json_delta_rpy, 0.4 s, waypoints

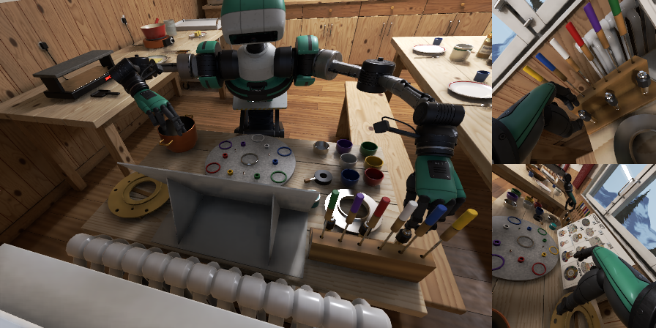R 545 -250 885, 14 21 -97, 55 79 26, 96, tips 15 -12 123, 23 106 124, 6 106 125, -10 40 67, -21 39 60. L 812 375 827, 16 -2 -99, -97 16 -17, 26, tips 15 -27 124, 24 -68 125, 6 -68 125, -10 -40 66, -21 -39 59. Base. Camera 1123 78 1261, -73 -12 -67, -10 99 -7

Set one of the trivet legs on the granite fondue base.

{"right": {"position": {"x": 0.0, "y": 0.1, "z": 0.1}, "rotation": {"roll": 0.0, "pitch": 0.0, "yaw": -0.3}, "thumb": {"thumb_x": -0.2, "thumb_y": 0.2, "thumb_z": 0.1}, "index": {"index_x": -0.2, "index_y": 0.1, "index_z": 0.0}, "middle": {"middle_x": -0.2, "middle_y": 0.0, "middle_z": 0.0}, "ring": {"ring_x": -0.1, "ring_y": 0.2, "ring_z": -0.1}, "little": {"little_x": 0.3, "little_y": -0.1, "little_z": 0.1}}, "left": {"position": {"x": 6.8, "y": 0.0, "z": -10.4}, "rotation": {"roll": -0.6, "pitch": -0.2, "yaw": -0.3}, "grip": 0.29, "thumb": {"thumb_x": 0.0, "thumb_y": 1.7, "thumb_z": 0.4}, "index": {"index_x": 0.0, "index_y": -0.8, "index_z": 0.2}, "middle": {"middle_x": 0.0, "middle_y": -0.8, "middle_z": 0.3}, "ring": {"ring_x": 0.3, "ring_y": -0.1, "ring_z": -0.3}, "little": {"little_x": 0.4, "little_y": -0.1, "little_z": 0.3}}, "base": {"forward": 0.5, "left": 0.1, "turn_left": 0.0}}
